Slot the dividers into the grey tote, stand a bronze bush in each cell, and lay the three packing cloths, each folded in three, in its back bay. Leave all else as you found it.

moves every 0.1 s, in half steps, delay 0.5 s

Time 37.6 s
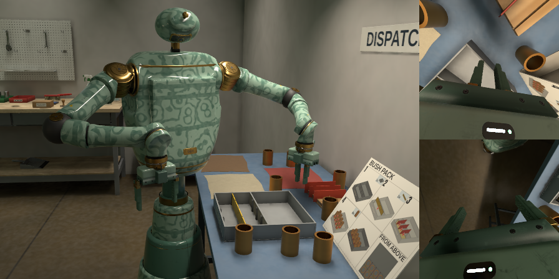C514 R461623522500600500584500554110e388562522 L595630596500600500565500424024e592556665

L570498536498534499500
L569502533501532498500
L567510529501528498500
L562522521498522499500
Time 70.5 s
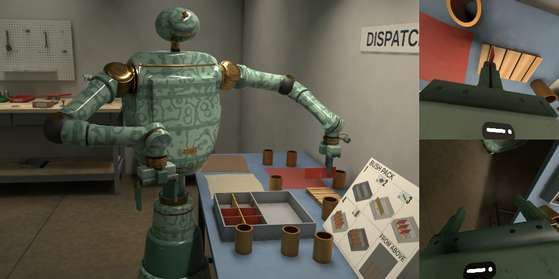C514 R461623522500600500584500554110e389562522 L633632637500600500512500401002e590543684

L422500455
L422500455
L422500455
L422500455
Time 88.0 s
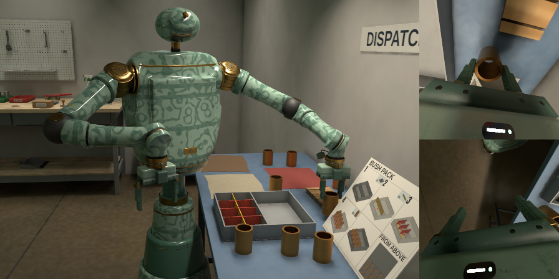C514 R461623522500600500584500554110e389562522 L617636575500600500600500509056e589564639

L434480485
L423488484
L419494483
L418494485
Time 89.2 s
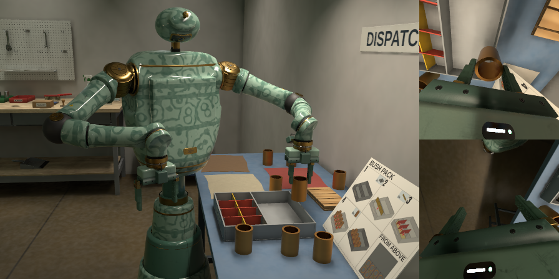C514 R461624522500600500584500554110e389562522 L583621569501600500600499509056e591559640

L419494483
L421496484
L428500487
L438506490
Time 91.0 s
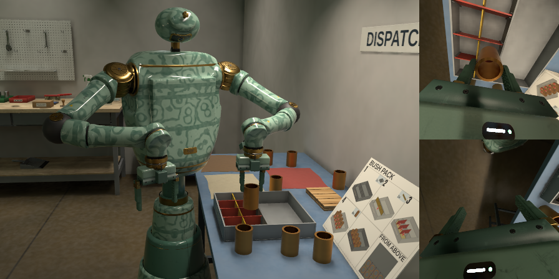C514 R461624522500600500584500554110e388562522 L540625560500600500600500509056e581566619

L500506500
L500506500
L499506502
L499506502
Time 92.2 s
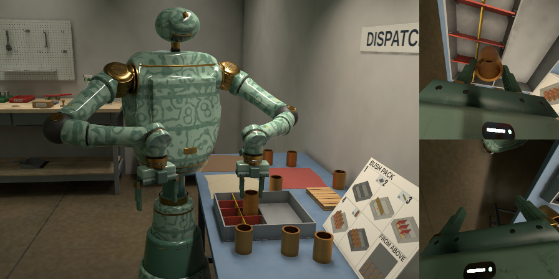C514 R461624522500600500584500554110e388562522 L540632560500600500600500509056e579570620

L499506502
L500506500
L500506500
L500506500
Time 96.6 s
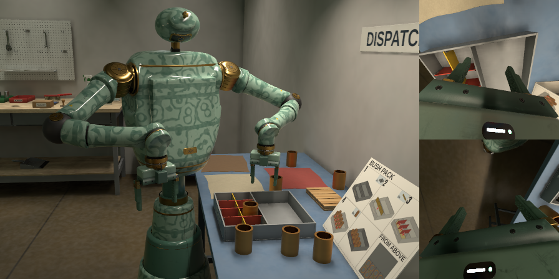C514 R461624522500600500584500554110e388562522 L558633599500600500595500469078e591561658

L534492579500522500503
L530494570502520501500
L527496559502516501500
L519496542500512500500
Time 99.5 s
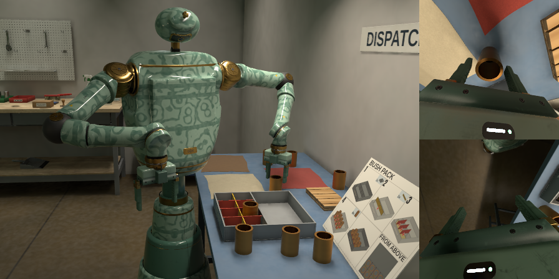C514 R461623522500600500584500554110e388562522 L577643636500600501577501436072e588541689

L499500502500500500460
L499500502500500500490
L499500502500500500490
L499500502500500500490
hold
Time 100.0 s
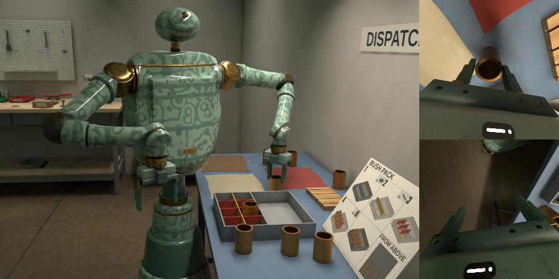C514 R461624522500600500584500554110e388562522 L577644636500600500577500436055e588541689

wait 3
L499492502
L499482502
L499466497
L499454497
L500438500
L500430500
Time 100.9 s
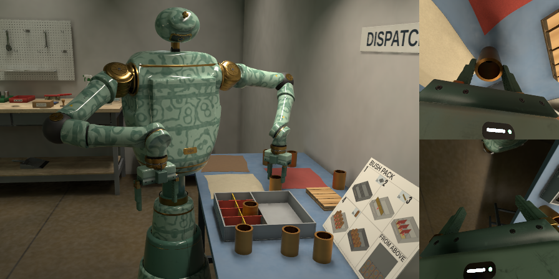C514 R461624522500600500584500554110e388562522 L577643636500600500577500436056e588541689

L501428498
L499432495
L494442487
L489454477
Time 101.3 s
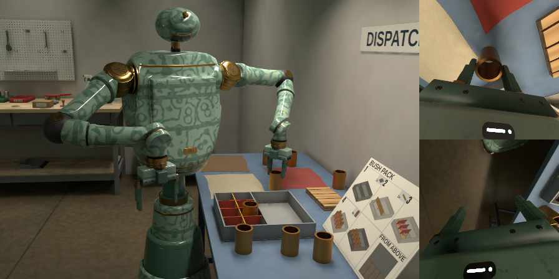C514 R461623522500600500584500554110e389562522 L576637636500600501577501436055e587538691

L482468461
L474480447
L470488435
L467492428
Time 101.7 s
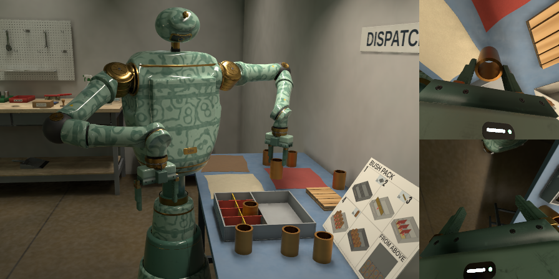C514 R461623522500600500584500554110e388562522 L576621635500600500577501436055e585529695

L465496427
L464496429e520556425
L466496430e516548421
L466496430
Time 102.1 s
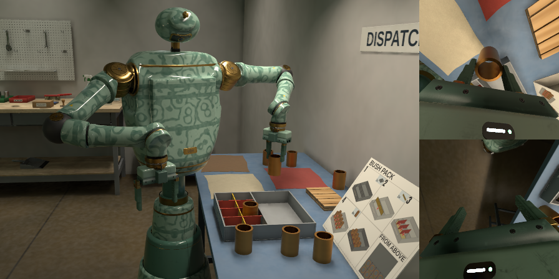C514 R461623522500600500584500554110e388562522 L572617626500600501577501436055e587533692

L463496430
L462496432
L459494433
L455494435
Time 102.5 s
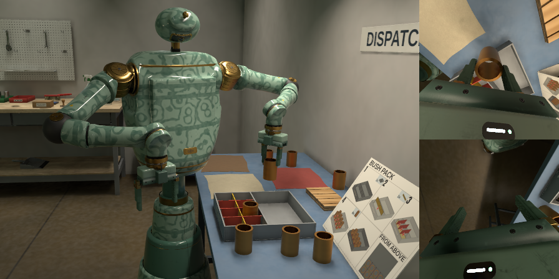C514 R461623522500600500584500554110e389562522 L564617609500600501577500436055e593549674

L450494439
L446496443
L446496443
L446494443
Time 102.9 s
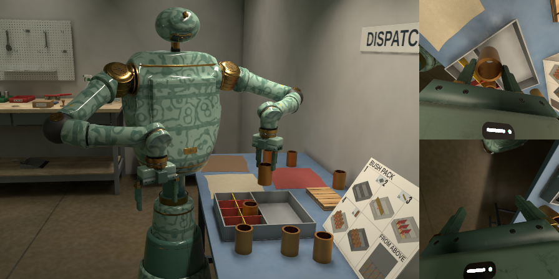C514 R461623522500600500584500554110e389562522 L557617596500600501577500436055e593555661

L446494443
L445494445
L445494445
L446494446
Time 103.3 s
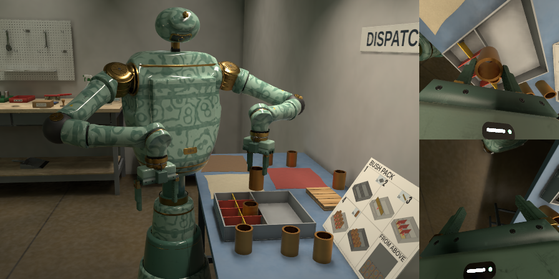C514 R461624522500600500584500554110e389562522 L547617584500600501577501436055e591561643

L451498449
L457504455498500499500e460514450
L467512466e465520465
L476520478e473520479
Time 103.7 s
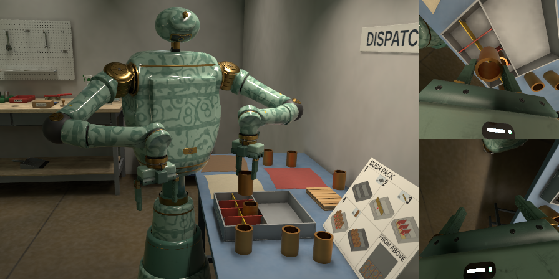C514 R461624522500600500584500554110e389562522 L535617571500600501577501436055e585563626

L487524490e484518492
L495524497e489516503
L500518500e494512506
L501510503e498508503
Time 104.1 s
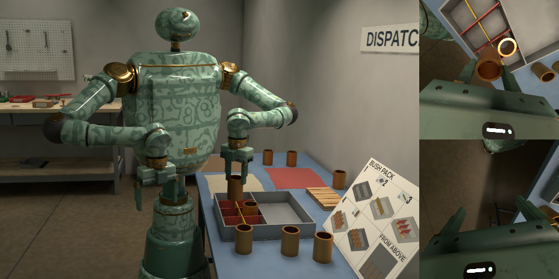C514 R461624521500600500584500554110e389562522 L524619560500600500577500436055e575566611

L501504503e500504500
hold
hold
hold
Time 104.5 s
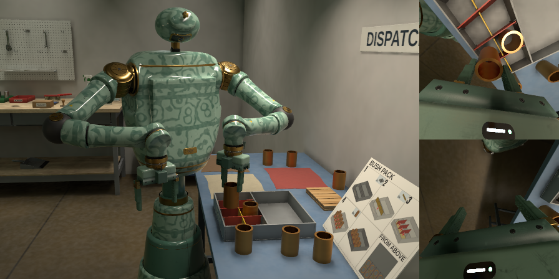C514 R461623521500600500584500554110e388562522 L523624558500600500577500436055e573569610

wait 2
L500498500
L500502500
L499506502
L499506502
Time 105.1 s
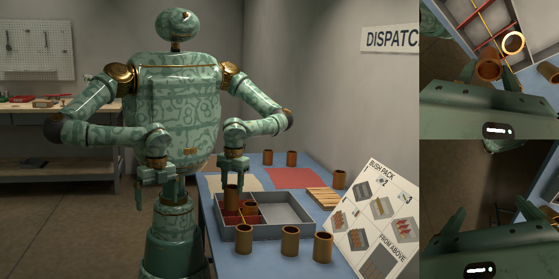C514 R461624522500600500584500554110e388562522 L523626559500600500577500436055e572571611

L499506502
L499506502
L499506502
L500506500
L500506500
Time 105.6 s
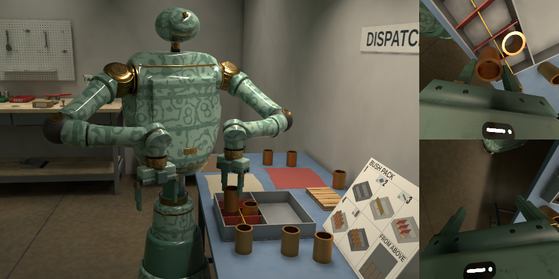C514 R461624522500600500584500554110e388562522 L523627559500600500577500436055e572572611

L499508502
L499508502
L499506502
L500504500
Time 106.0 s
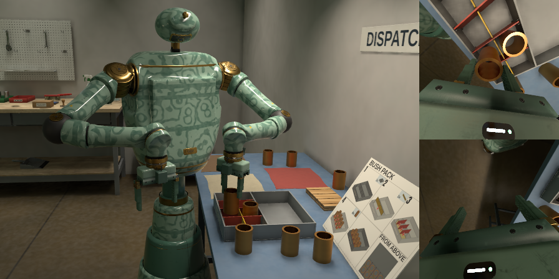C514 R461624522500600500584500554110e388562522 L523630559500600500577500436055e571573612

L500506500
L499506502
L499506502
L499506502
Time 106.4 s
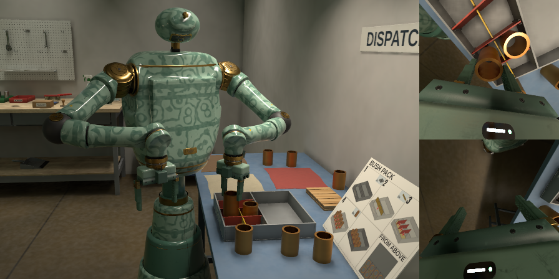C514 R461624522500600500584500554110e388562522 L523632559500600500577500436055e571574612

L500506500
L500506500
L499506502
L499506502
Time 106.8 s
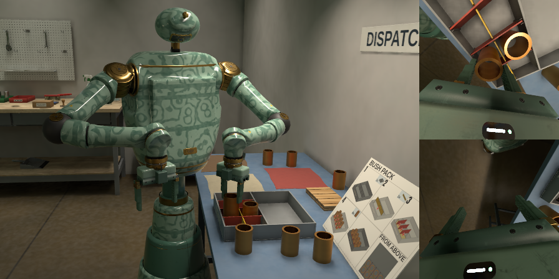C514 R461624521500600500584500554110e388562522 L523634559500600500577500436055e570576613

L499506502
L500506500
L499508502
L499506502
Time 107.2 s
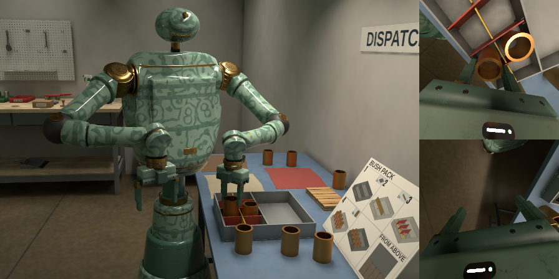C514 R461624522500600500584500554110e388562522 L523637558500600500577500436055e569577613

L499506502
L500506500
L500506500
L500506500
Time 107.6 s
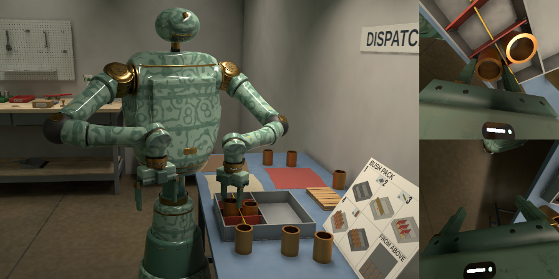C514 R461624522500600500584500554110e388562522 L523639558500600500577500436055e569578614

L499506502
L499496502
hold
hold
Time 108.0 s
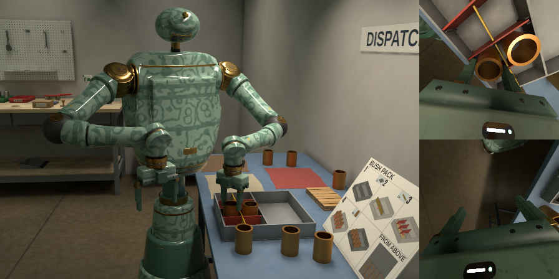C514 R461624522500600500584500554110e388562522 L523642558500600500577500436055e568579614

hold
hold
hold
L500496500500500500513
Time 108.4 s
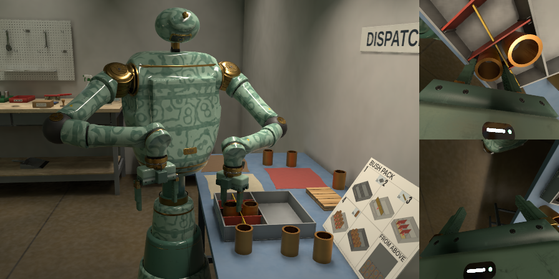C514 R461624522500600500584500554110e388562522 L523642559500600500577500436055e568580614

L500500500
hold
hold
hold
L499492502
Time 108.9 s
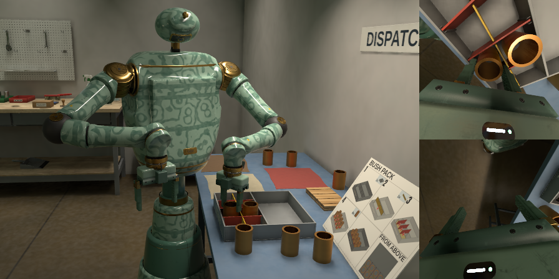C514 R461624522500600500584500554110e388562522 L523642559500600500577500436060e568580614

L501484503
L509476508
L521474515
L535474526
L546478535
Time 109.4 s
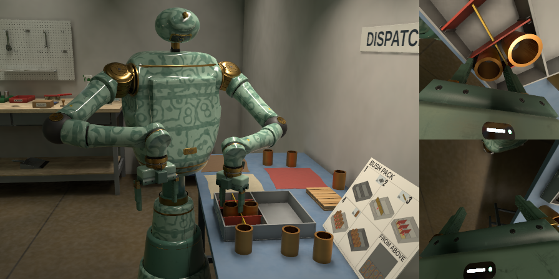C514 R461624522500600500584500554110e388562522 L523642558500600500577500436068e568580614

L560486544
L569494552502500501503
L573496554
L573496554
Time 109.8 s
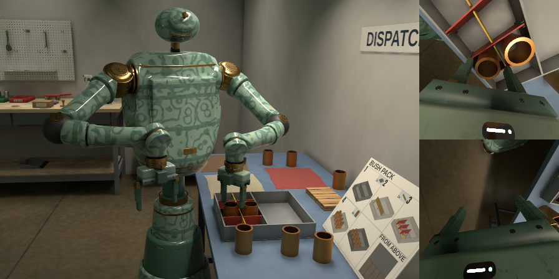C514 R461624522500600500584500554110e388562522 L525638560500600500577500436068e571577615

L573496554
L573498554
L571496553
L573496554501500498503
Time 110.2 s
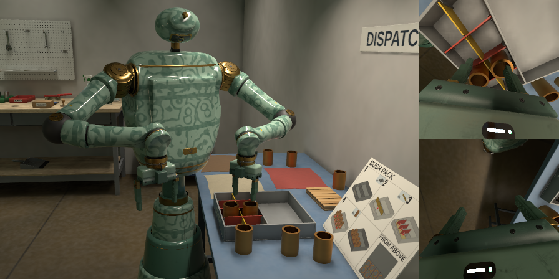C514 R461624522500600500584500554110e388562522 L539635570500600500577500436071e582572630

L573496554
L573498554
L573498554
L574496552500500500500
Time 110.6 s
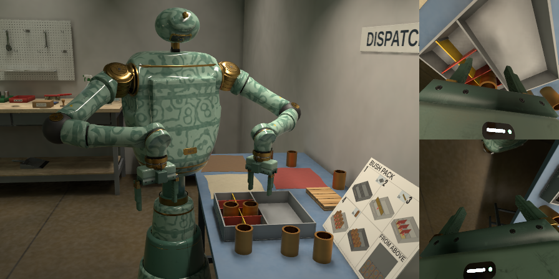C514 R461624522500600500584500554110e388562522 L553634580500600500577500436071e588568642

L573496554
L573496554500500500503
L573496554
L573496554
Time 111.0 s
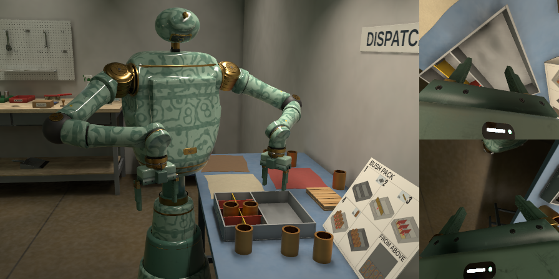C514 R461624522500600500584500554110e388562522 L568634591500600500577500436074e591562657

L573496554
L571496553
L571496553
L574496552500500500503
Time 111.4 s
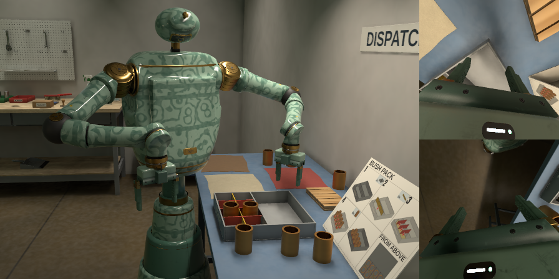C514 R461624522500600500584500554110e388562522 L584633602500600500577500436077e592554670

L573496554
L573496554
L573496554
L573496554
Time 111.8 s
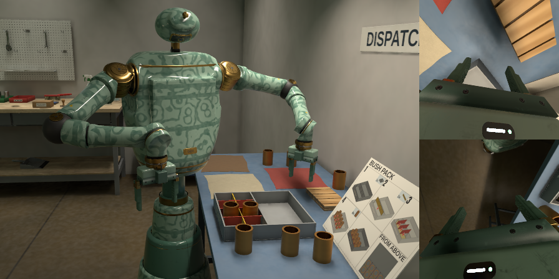C514 R461624522500600500584500554110e388562522 L599632614500600500577500436077e591547679

L573496554
L573496554501500498503
L573496554
L571496553
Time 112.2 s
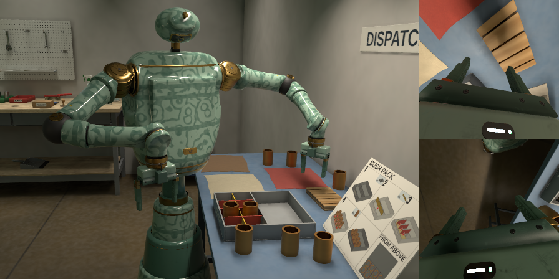C514 R461623522500600500584500554110e388562522 L615631625499600500576501435080e590543683

L571496553
L570496550
L563496546
L554496538
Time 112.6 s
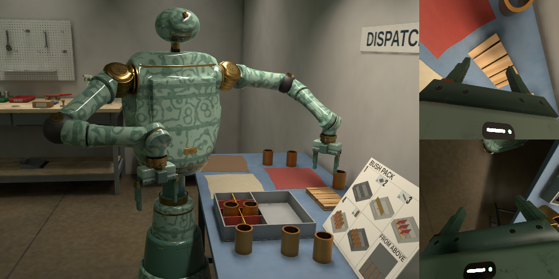C514 R461623522500600500584500554110e388562522 L630631636500600500576501435084e590542685

L539498528
L525498517
L513498510
hold
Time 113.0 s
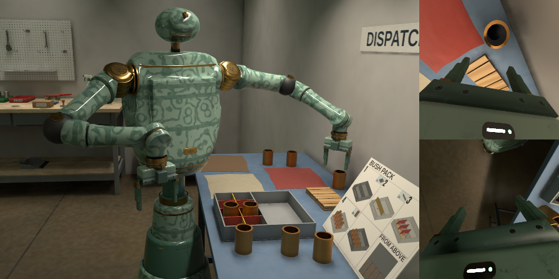C514 R461623522500600500584500554110e388562522 L647630648499600500576501435083e591545681

hold
hold
L500504512499504506497
L500514516499504506492
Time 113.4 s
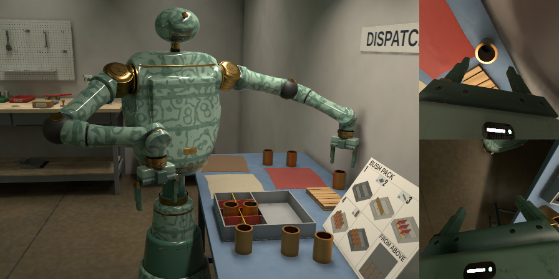C514 R460624521500600500584500554110e388562522 L654630652501600500577500436083e592548678

L497532520
L496546518496502507497
L496550514
L496544507
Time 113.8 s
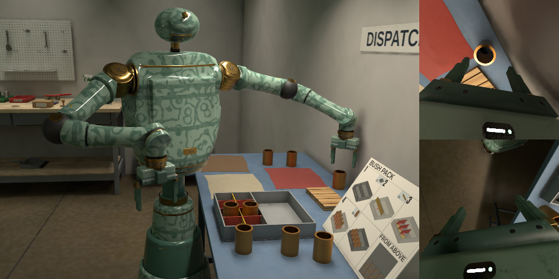C514 R461624521500600500584500554110e388562522 L655630653503600501577499437083e591548678

L496534502
L497524501496504507500
hold
hold
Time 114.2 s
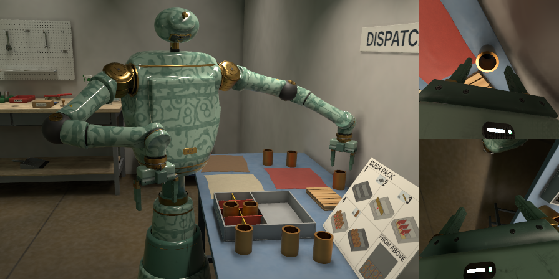C514 R461624522500600500584500554110e389562522 L654635657503600502578499437072e591550678

hold
L498502499496504507460
L497502501496504507460
L497502501498504508460
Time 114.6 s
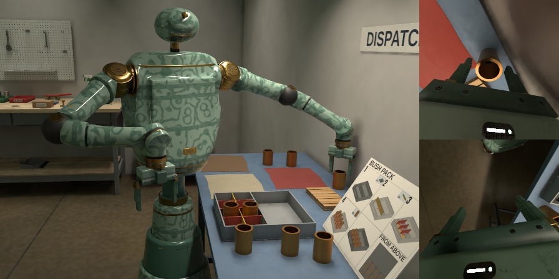C514 R460624522500600500584500554110e388562522 L654642657503600502577499437072e591555674

L497502501498502508490
L497502501498504508490
L497502501498504508490
hold
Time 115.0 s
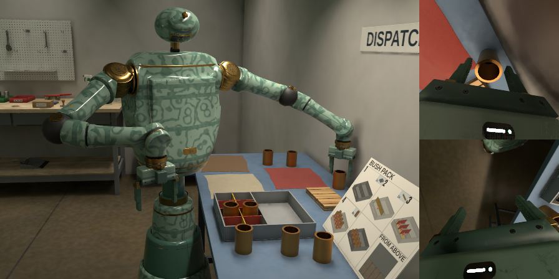C514 R460624522500600500584500554110e388562522 L654643657503600502577499437068e591555674

hold
hold
hold
L496500500
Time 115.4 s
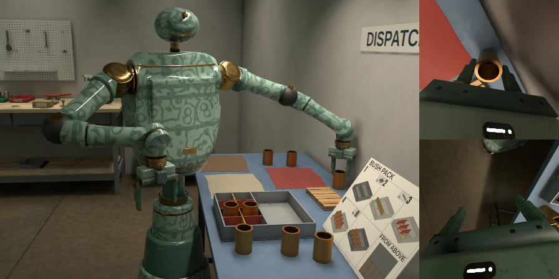C514 R460624522500600500584500554110e388562522 L654643657503600501578499437055e591555674

L493494500
L485484498
L478470494
L474456489
L468442487
L464436485
